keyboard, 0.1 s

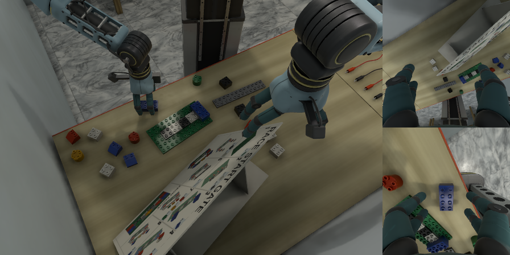R -137 745 506, 0 100 0, -3 0 100, 72, tips 19 -44 131, 19 44 131, -19 44 131, -19 -45 131. L 170 461 264, 0 100 0, -100 0 -4, 112, tips 19 66 131, 19 -66 131, -19 -66 131, -19 66 131. Base. Camera 792, 0 88 48, 100 0 0

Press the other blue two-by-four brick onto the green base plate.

R> x1
